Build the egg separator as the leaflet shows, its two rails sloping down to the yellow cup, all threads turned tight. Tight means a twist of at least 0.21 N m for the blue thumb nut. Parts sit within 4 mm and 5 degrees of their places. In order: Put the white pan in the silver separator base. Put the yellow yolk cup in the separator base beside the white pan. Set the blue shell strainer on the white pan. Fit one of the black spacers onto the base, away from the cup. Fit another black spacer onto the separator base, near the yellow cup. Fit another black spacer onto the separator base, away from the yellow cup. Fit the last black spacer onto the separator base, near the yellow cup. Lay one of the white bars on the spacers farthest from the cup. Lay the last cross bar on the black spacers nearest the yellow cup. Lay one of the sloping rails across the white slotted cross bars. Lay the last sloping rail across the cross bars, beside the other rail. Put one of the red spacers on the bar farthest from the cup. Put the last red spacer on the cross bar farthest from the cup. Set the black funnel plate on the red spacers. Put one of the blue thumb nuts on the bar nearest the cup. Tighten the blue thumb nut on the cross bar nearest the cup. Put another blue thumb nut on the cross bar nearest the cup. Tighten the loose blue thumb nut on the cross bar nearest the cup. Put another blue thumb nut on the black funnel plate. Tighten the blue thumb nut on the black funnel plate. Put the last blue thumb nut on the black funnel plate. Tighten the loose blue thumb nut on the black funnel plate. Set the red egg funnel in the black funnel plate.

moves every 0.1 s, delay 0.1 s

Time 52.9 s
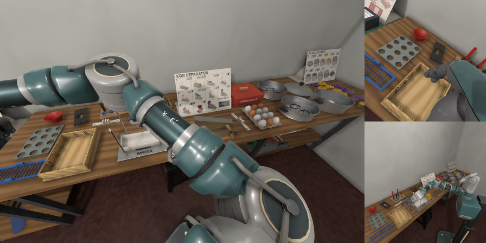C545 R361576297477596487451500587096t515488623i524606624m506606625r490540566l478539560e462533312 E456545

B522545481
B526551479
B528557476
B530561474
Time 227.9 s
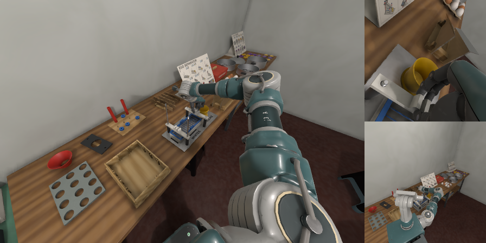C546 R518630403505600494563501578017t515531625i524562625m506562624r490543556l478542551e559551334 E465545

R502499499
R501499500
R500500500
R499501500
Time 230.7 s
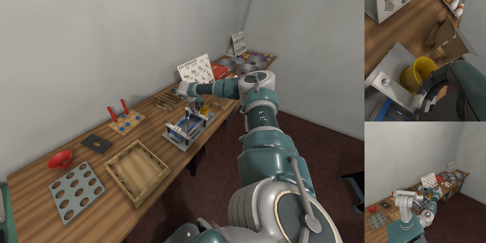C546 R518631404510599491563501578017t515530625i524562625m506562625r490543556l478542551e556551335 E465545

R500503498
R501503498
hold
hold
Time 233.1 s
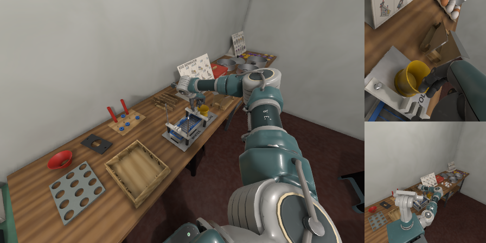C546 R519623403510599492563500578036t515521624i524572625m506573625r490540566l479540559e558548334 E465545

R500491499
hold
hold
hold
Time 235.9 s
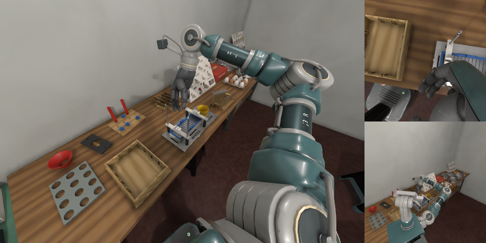C545 R495572340509567426452568555036t515521624i524572625m506573625r490540566l479539559e574541325 E465545

hold
hold
hold
B500497501
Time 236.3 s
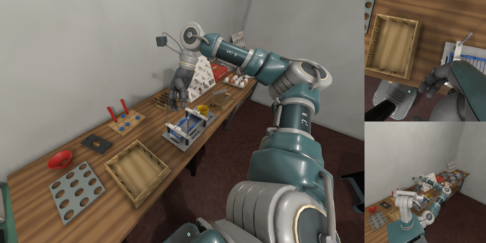C545 R494571338510565425449569552036t515521624i524572625m506573625r490540566l479539559e574541325 E465545

B501493503
B502486505
B503481507
B503475509
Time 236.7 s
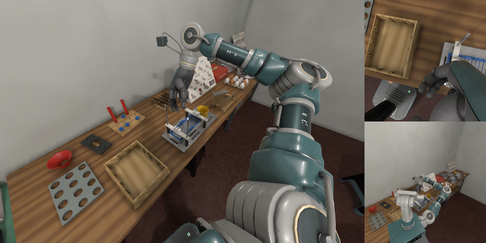C545 R495571339510565425449569552036t515521624i524572625m506573625r490540566l479539559e574541325 E465545

B504470511
B505466512
B506462514
B506458516
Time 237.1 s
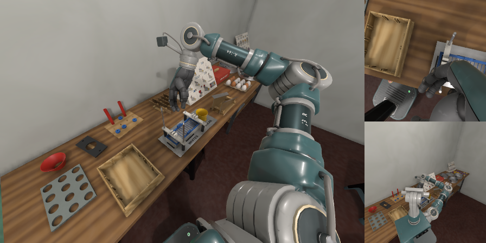C545 R495571339510565425449569552036t515521624i524572625m506573625r490540566l479539559e573541324 E465545

B507454517
B507452518
B508450518
B508448519
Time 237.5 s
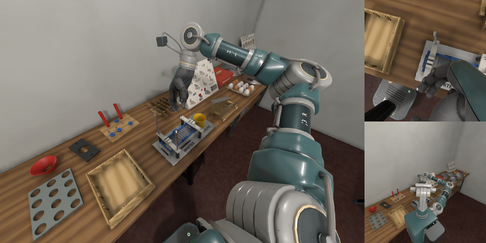C545 R494571339510565425449569552036t515521624i524572625m506573625r490540566l479539559e573541323 E465545

B508447520
B508447520
B508447520
B508447519
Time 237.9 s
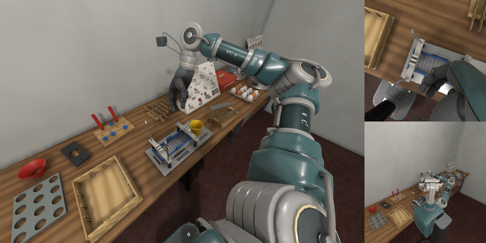C545 R494571338510565425449569552036t515521624i524572625m506573625r490540566l479539559e573541323 E465545

B508449519
B508451518
B507454517
B506457516
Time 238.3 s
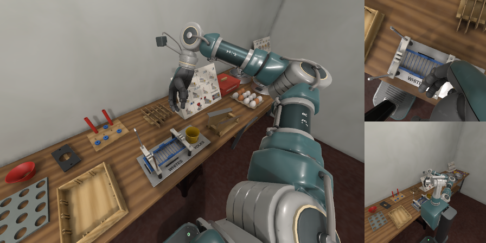C546 R494571338510565425449569552036t515521624i524572625m506573625r490540566l479539559e573541323 E465545

B506461515
B505465513
B504470511
B503475509
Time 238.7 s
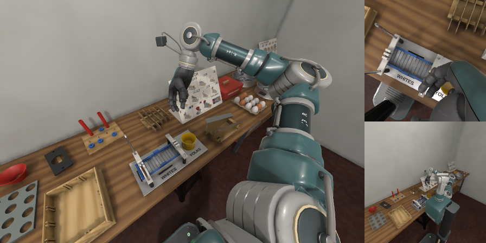C546 R494571338510565425449569552036t515521624i524572625m506573625r490540566l479539559e573540324 E465545

B503480507
B502485505
B502491504
B501496502
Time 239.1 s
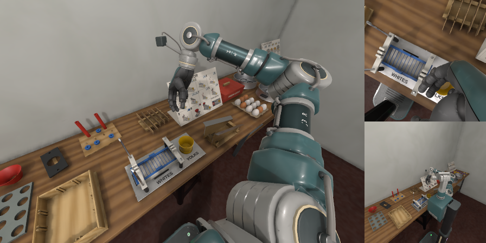C546 R494571338510565425449569552036t515521624i524572625m506573625r490540566l479539559e573540325 E465545

B500496502
B499492503
B498486505
B497481507
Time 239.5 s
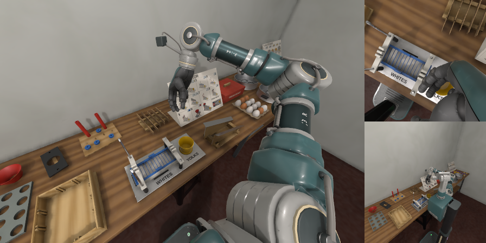C545 R494571338511565425449569552036t515521624i524572625m506573625r490540566l479539559e575541325 E465545

B496475509
B496470511
B496465513
B496461515
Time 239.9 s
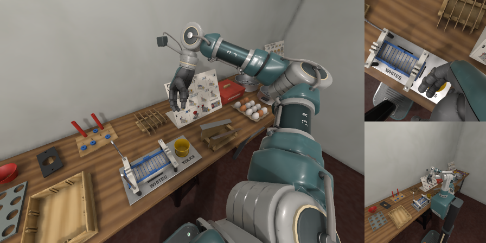C545 R495571339510565425449569552036t515521624i524572625m506573625r490540566l479539559e574541324 E465545

B495457517
B495454517
B495452518
B494450519
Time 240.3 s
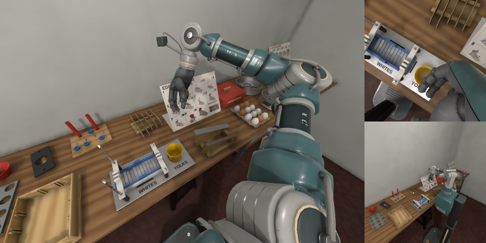C545 R495571338510565425449569552036t515521624i524572625m506573625r490540566l479539559e573541324 E465545

B494448520
B494447520
B494447520
B494447520
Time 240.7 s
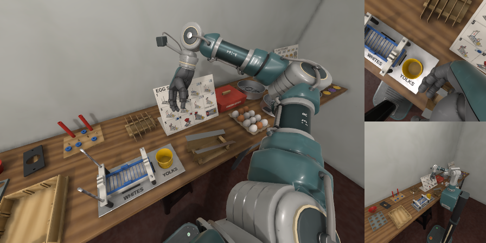C545 R494571338510565425449569552036t515521624i524572625m506573625r490540566l479539559e572541324 E465545

B494448520
B495449520
B495451519
B495454518
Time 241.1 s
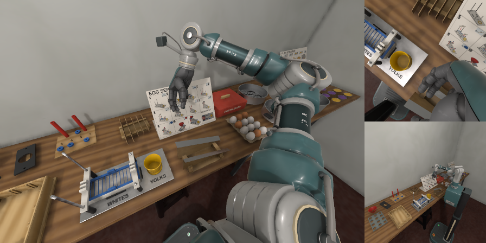C545 R494571338510565425449569552036t515521624i524572625m506573625r490540566l479539559e572541324 E465545

B495457516
B495461515
B496465513
B496470511
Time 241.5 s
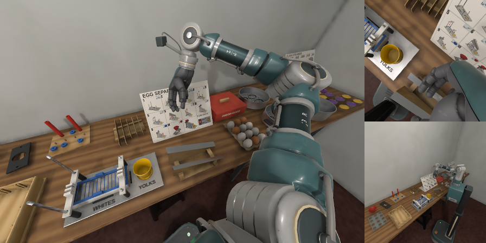C546 R494571338510565425449569552036t515521624i524572625m506573625r490540566l479539559e573541324 E465545

B497475509
B497480508
B498485506
B499491504
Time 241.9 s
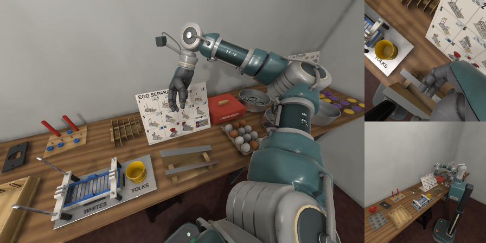C546 R494571338510565425449569552036t515521624i524572625m506573625r490540566l479539559e573540325 E465545

hold
hold
hold
hold
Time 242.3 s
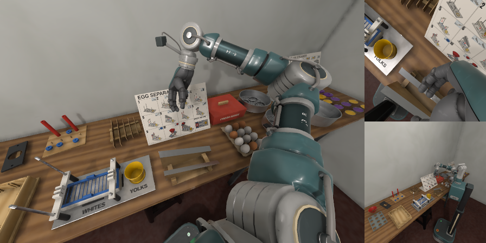C546 R494571338510565425449569552036t515521624i524572625m506573625r490540566l479539559e574540325 E465545

hold
hold
hold
hold
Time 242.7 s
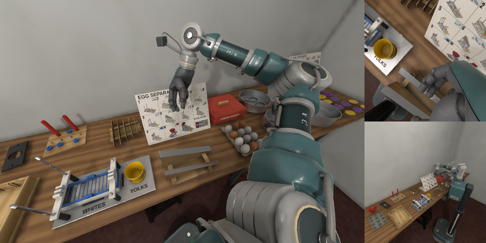C546 R494571338510565425449569552036t515521624i524572625m506573625r490540566l479539559e574541325 E465545

R499522499498500499500
R499544499496500498500
R500557500494500497500
R500556500494501497500
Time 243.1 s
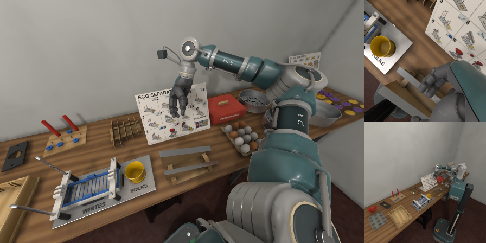C545 R494582338512562422450572549036t515521624i524572625m506573625r490540566l479539559e574543326 E465545

R499556499494501498500e496512504
R499556498495501498500
R499555499495500498500
R500554499495500497500
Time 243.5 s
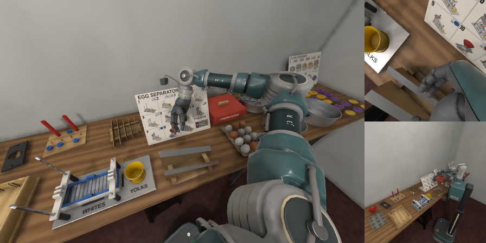C545 R494605338513554417453577543036t515521624i524572625m506573625r490540566l479539559e572549328 E465545

R500547500496501498500
R499539499497501498500
R499530499498501499500
R500524498498500499500e491506505
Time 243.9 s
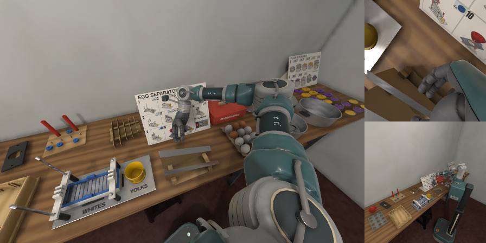C546 R494623338514548413456581538036t515521624i524572625m506573625r490540566l479539559e568555330 E465545

R500514499
hold
hold
hold
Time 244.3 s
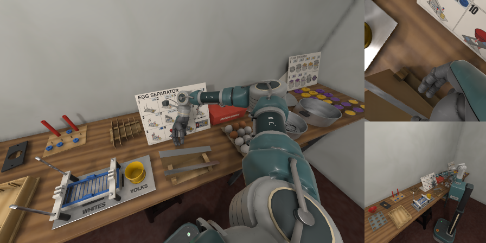C546 R494628338515546413456582536036t515521624i524572625m506573625r490540566l479539559e565556332 E465545

hold
hold
hold
R499499498
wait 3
R503502492500501500500
R506504486
R506506483
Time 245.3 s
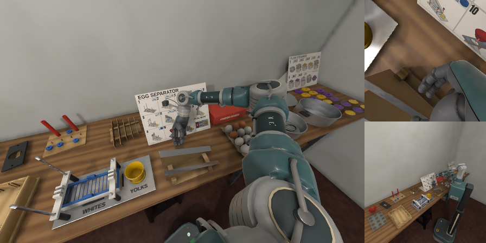C546 R494628337514547413456582537036t515521624i524572625m506573625r490540566l479539559e566556331 E465545

R504506485
R502506487
R501505488
R500503492
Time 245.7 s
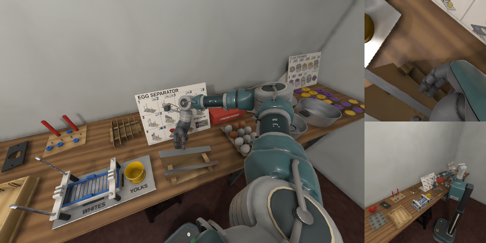C545 R496631332514547413456582537036t515521624i524572625m506573625r490540566l479539559e569557330 E465545

R500501496
hold
hold
Rt500505500i500496500m500496500
hold
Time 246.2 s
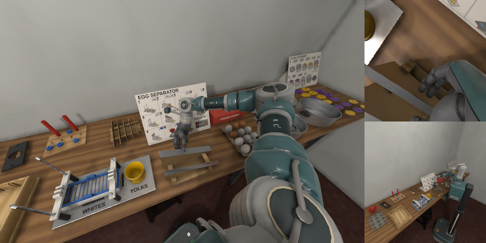C546 R496631330514546413456582537036t515521624i524572625m506572625r490540566l479539559e570558329 E465545

Rt500505500i500496500m500496500
Rt500504500i500496500m500496500
Rt500504500i500496500m500496500
Rt500504500i500496500m500496500
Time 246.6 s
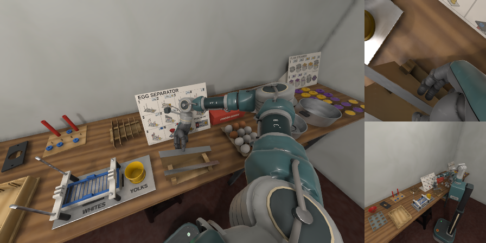C545 R496631330514546413456582537024t515527624i524566625m506567625r490540566l479539559e570558329 E465545

Rt500504500i500496500m500496500
Rt500504500i500496500m500496500
Rt500504500i500496500m500496500
Rt499504500i500496500m500496500
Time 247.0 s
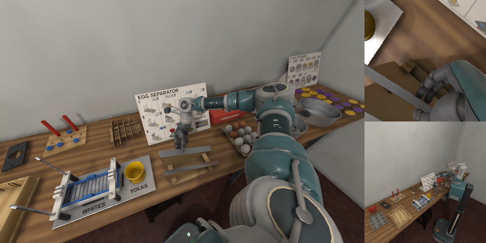C545 R496631330514546413456582537014t516532624i524561625m506562625r490540566l479539559e570558329 E465545

Rt499504500i500496500m500496500
Rt500504500i500496500m500496500
Rt500505500i500496500m500496500
Rt500505500i500495500m500496500
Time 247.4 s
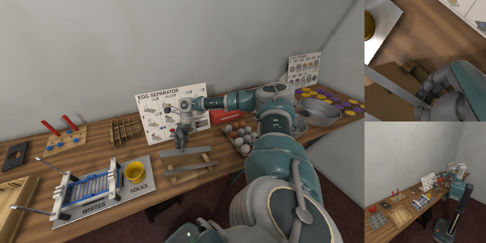C545 R496631330514547413456582537004t515537624i524556625m506557625r490540566l479539559e570558329 E465545

Rt500505500i499495500m500496500
Rt500503500i499498500
Rt502516494i498494497m499494497r500500499l500500499
Rt504530484i497487493m499488492r500500497l500500497
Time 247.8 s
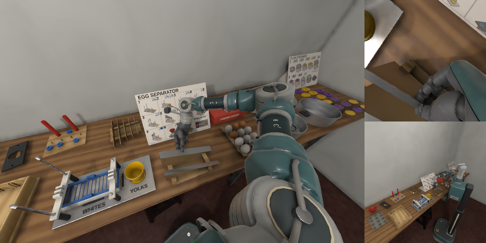C546 R496631330514547413456582537000t515540625i524553626m506554626r490540566l479539559e570558329 E465545

Rt506539476i495481490m498482488
Rr500500497l501501497
Rt505537478r500500497
Rl501501498
Rr500500497l500500498
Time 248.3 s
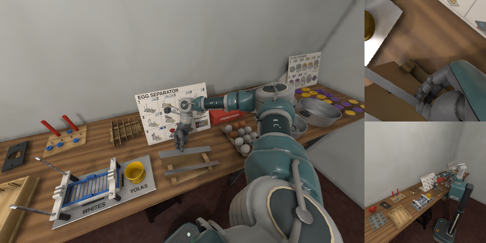C546 R496631330514547413456582537000t516543624i525553625m507553624r490540562l479540556e570558329 E465545

hold
Rr500501497l500500498
hold
R500498497502500501500
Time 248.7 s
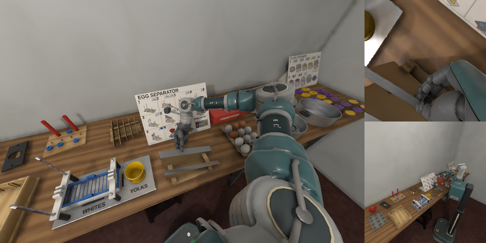C546 R496631330514547413456582537000t516543624i525553625m507553624r490541558l479540553e570558329 E465545

R500497496505500501500r500501498l500501499
R501496495506500502500
R501495496504500502500
R500493497502500501500i493481490r499501499l500501499
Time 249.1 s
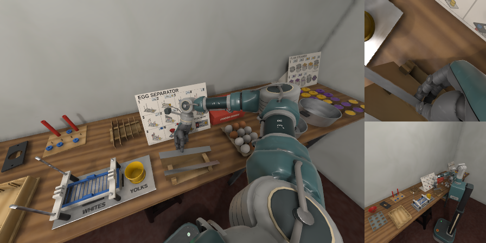C546 R497631329512552415455579542000t516543624i525553625m507553625r490542557l478541552e572557328 E465545

R500492498
R500489499
R500485499
R498480500498500499500
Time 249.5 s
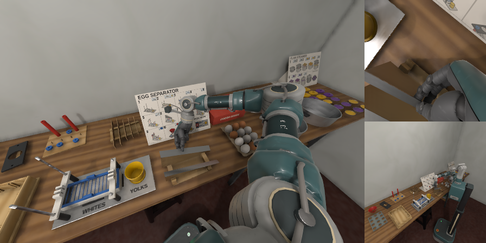C546 R497628329512553416455578543000t515543624i525552625m507554625r489542556l478542551e574556327 E465545

R498479500496500499500
R498485500496500499500t507536478i494483492m497479488r500501500
hold
hold
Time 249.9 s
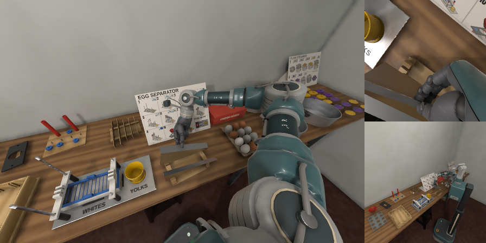C546 R496621330513549414456580540000t514543623i524552625m507554625r490543556l478542551e574555327 E465545

Ri495481490m498480488
hold
hold
hold
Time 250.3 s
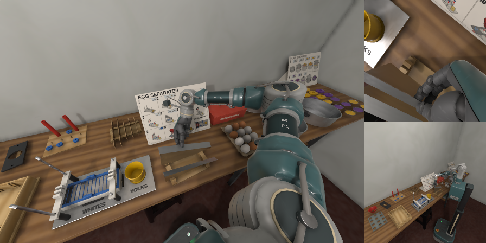C546 R496621330513549414456581539000t515543624i525552625m507554625r490543556l478542551e574555327 E465545

R500500498
hold
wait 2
E508500
E530500
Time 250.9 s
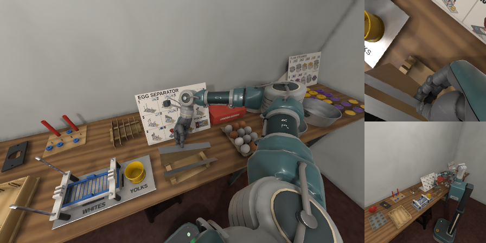C546 R496621330513549414456581539000t515543624i525552625m507554625r490543556l478542551e574555327 E465545

E564500
E599500
E626500
E638500
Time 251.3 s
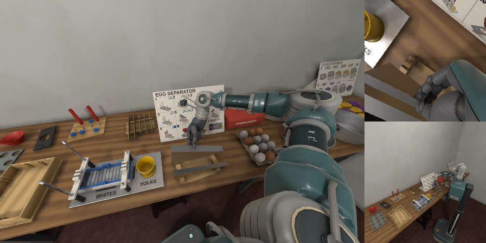C545 R516621328496549413464581547000t515543624i525552625m507554625r490543556l478542551e591555311 E476545

E633500
E612500
E578500
hold
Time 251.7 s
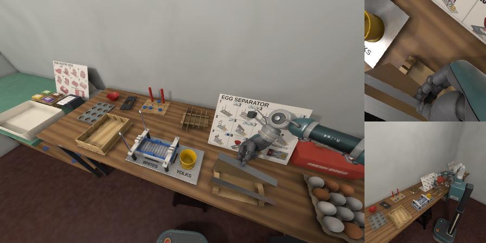C545 R564621305452549428494581559000t515543624i525552625m507554625r490543556l478542551e619555251 E507545

hold
hold
hold
hold
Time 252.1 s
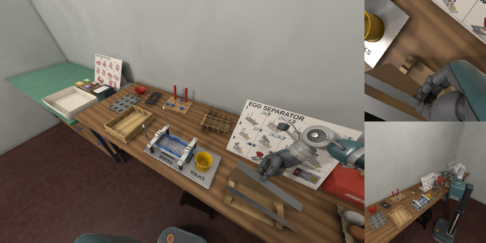C545 R574621294441549436503581559000t515543624i525552625m507554625r490543556l478542551e621555232 E516545

hold
R497497501
R491483505e499493505
R482468512e498487510
R470465520
R461472525
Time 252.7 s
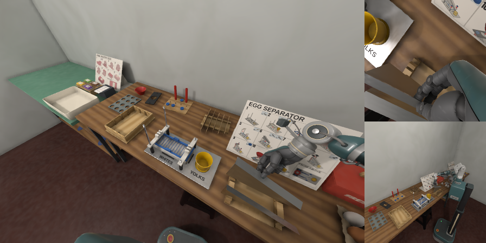C545 R571616296441549436503580560000t515543624i525552625m507554625r490543556l478542551e620553234 E516545

R457476528
R457476529
R457477529499500500500e485487539
R457479529
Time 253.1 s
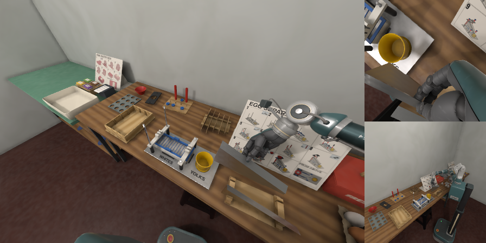C545 R556605307442549436503581559000t515543624i525552625m507554625r490543556l478542551e617548248 E516545

R455484530
R455488530500500501500
R454493531t508536479i493481490e474496540
R454497531e470497541
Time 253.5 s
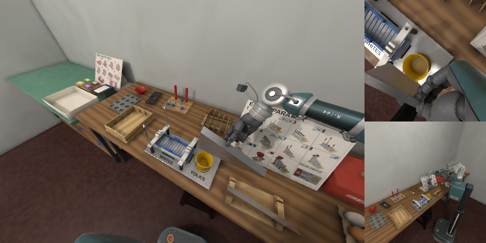C545 R538598319442548435502581558000t515543624i525552625m507554625r490543556l478542551e609545265 E516545

R453499531500500500500e467499540
R453499531e465502538
R454499530e462503537
R454499530500500501500e459503535
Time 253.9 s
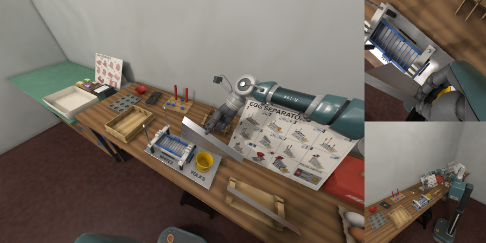C545 R520598332442548434502582558000t515543624i525552625m507554625r490543556l478542551e596544281 E516545

R454500530e456504533
R454500531
R454499530500500500500
R456499529
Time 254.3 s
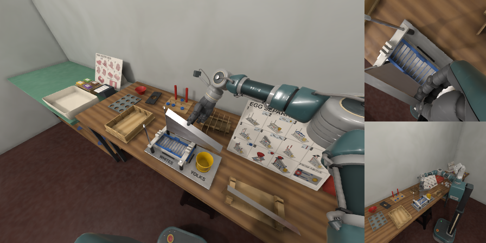C545 R502598344442547434501582557000t515543624i525552625m507554625r490543556l478542551e578545294 E516545

R461500524
R469503519
R480507512
R490512506
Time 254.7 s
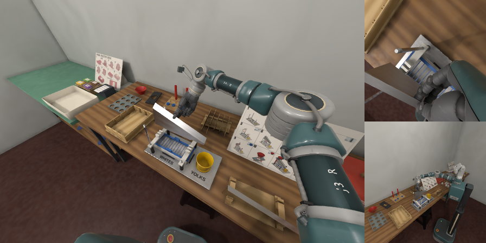C545 R487599355442547433501582557000t515543624i525552625m507554625r490543556l478542551e560548302 E516545

R497514502
R499513500
R499511498
R499510498500500500500
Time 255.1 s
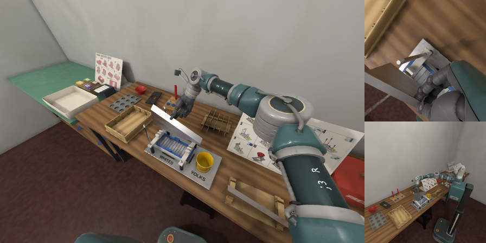C545 R484604357442547434501582557000t515543624i525552625m507554625r490543556l478542551e556552303 E516545

R500506499
hold
hold
hold
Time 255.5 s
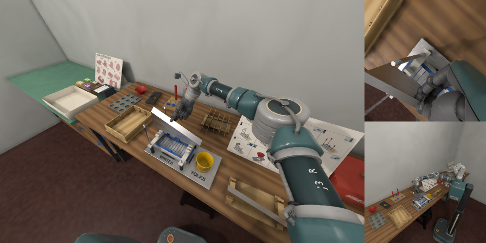C545 R484607357442547434501582557000t515543624i525552625m507554625r490543556l478542551e556553303 E516545

hold
hold
hold
R500499498
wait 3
R499501497499501499500
R498503494499502498500
